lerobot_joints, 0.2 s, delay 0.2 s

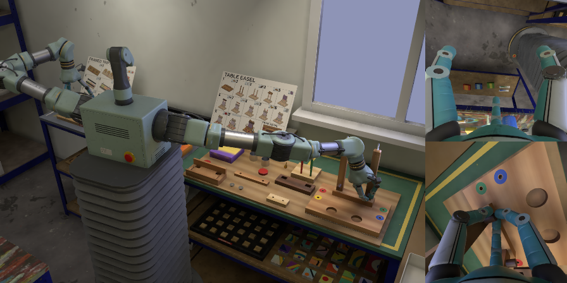R joints 56 72 -54 25 -129 76 -2, 336 -870 99, 8 -35 -93, -38 85 -35, 8, tips 0 -15 146, 4 3 145, -13 8 147. L joints 37 113 -18 125 -102 118 -75, 243 458 351, 0 0 -100, 48 -88 0, 142, tips 0 82 147, 71 -41 147, -71 -41 147. Torso joints 376. Base. Camera -1096 -899 1131, 78 38 -50, 42 -91 -3
{"right_j1.pos": 56.2, "right_j2.pos": 72.4, "right_j3.pos": -54.1, "right_j4.pos": 25.0, "right_j5.pos": -128.5, "right_j6.pos": 75.5, "right_j7.pos": -1.8, "right_grip.pos": 6, "right_thumb_x.pos": 0.0, "right_thumb_y.pos": -15.1, "right_thumb_z.pos": 146.0, "right_index_x.pos": 4.5, "right_index_y.pos": 3.0, "right_index_z.pos": 145.5, "right_middle_x.pos": -12.9, "right_middle_y.pos": 8.4, "right_middle_z.pos": 147.0, "left_j1.pos": 37.4, "left_j2.pos": 113.0, "left_j3.pos": -18.1, "left_j4.pos": 125.4, "left_j5.pos": -102.3, "left_j6.pos": 118.0, "left_j7.pos": -75.4, "left_grip.pos": 100, "left_thumb_x.pos": 0.0, "left_thumb_y.pos": 82.0, "left_thumb_z.pos": 146.6, "left_index_x.pos": 71.1, "left_index_y.pos": -41.0, "left_index_z.pos": 146.5, "left_middle_x.pos": -71.1, "left_middle_y.pos": -41.0, "left_middle_z.pos": 146.6, "t1.pos": 376.3, "forward.pos": 0.0, "left.pos": 0.0, "turn_left.pos": 0.0}

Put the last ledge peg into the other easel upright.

{"right_j1.pos": 57.9, "right_j2.pos": 71.4, "right_j3.pos": -54.6, "right_j4.pos": 23.4, "right_j5.pos": -129.6, "right_j6.pos": 75.9, "right_j7.pos": -2.3, "right_grip.pos": 0, "right_thumb_x.pos": 1.0, "right_thumb_y.pos": -11.2, "right_thumb_z.pos": 143.5, "right_index_x.pos": 0.7, "right_index_y.pos": 1.3, "right_index_z.pos": 143.6, "right_middle_x.pos": -7.8, "right_middle_y.pos": 2.2, "right_middle_z.pos": 144.1, "left_j1.pos": 37.4, "left_j2.pos": 113.0, "left_j3.pos": -18.1, "left_j4.pos": 125.4, "left_j5.pos": -102.3, "left_j6.pos": 118.0, "left_j7.pos": -75.4, "left_grip.pos": 100, "left_thumb_x.pos": 0.0, "left_thumb_y.pos": 82.0, "left_thumb_z.pos": 146.6, "left_index_x.pos": 71.1, "left_index_y.pos": -41.0, "left_index_z.pos": 146.5, "left_middle_x.pos": -71.1, "left_middle_y.pos": -41.0, "left_middle_z.pos": 146.5, "t1.pos": 376.3, "forward.pos": 0.0, "left.pos": 0.0, "turn_left.pos": 0.0}
